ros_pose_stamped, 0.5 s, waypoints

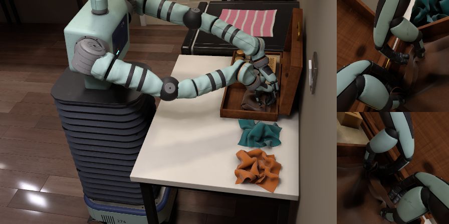R 683 -32 33, 0 0 -100, 95 31 0, 16, tips 13 25 104, 18 54 105, 3 54 105. L 696 39 34, 0 0 -100, -79 61 0, 16, tips 12 -25 105, 18 -54 105, 3 -54 105. Base. Camera 699 -1387 1087, -23 75 -62, 97 22 -10
right_pose: {position: {x: 0.6826, y: -0.0320, z: 0.0331}, orientation: {x: -0.585, y: -0.811, z: 0.002, w: 0.000}}
right_gripper: {position: 0.0165}
right_thumb: {thumb_x: 0.0129, thumb_y: 0.0247, thumb_z: 0.1043}
right_index: {index_x: 0.0177, index_y: 0.0536, index_z: 0.1055}
right_middle: {middle_x: 0.0031, middle_y: 0.0540, middle_z: 0.1053}
left_pose: {position: {x: 0.6960, y: 0.0391, z: 0.0343}, orientation: {x: -0.441, y: 0.897, z: 0.001, w: 0.001}}
left_gripper: {position: 0.0159}
left_thumb: {thumb_x: 0.0124, thumb_y: -0.0253, thumb_z: 0.1045}
left_index: {index_x: 0.0179, index_y: -0.0538, index_z: 0.1049}
left_middle: {middle_x: 0.0033, middle_y: -0.0538, middle_z: 0.1051}
base: {forward: 0.0000, left: 0.0000, turn_left: 0.000}

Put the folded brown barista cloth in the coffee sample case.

right_pose: {position: {x: 0.6851, y: -0.0330, z: 0.0442}, orientation: {x: -0.582, y: -0.813, z: 0.001, w: -0.001}}
right_gripper: {position: 0.0211}
right_thumb: {thumb_x: 0.0129, thumb_y: 0.0224, thumb_z: 0.1043}
right_index: {index_x: 0.0177, index_y: 0.0563, index_z: 0.1055}
right_middle: {middle_x: 0.0031, middle_y: 0.0563, middle_z: 0.1053}
left_pose: {position: {x: 0.6963, y: 0.0404, z: 0.0457}, orientation: {x: -0.441, y: 0.898, z: 0.001, w: 0.002}}
left_gripper: {position: 0.0212}
left_thumb: {thumb_x: 0.0124, thumb_y: -0.0224, thumb_z: 0.1045}
left_index: {index_x: 0.0179, index_y: -0.0567, index_z: 0.1049}
left_middle: {middle_x: 0.0033, middle_y: -0.0566, middle_z: 0.1051}
base: {forward: 0.0003, left: 0.0009, turn_left: 0.000}
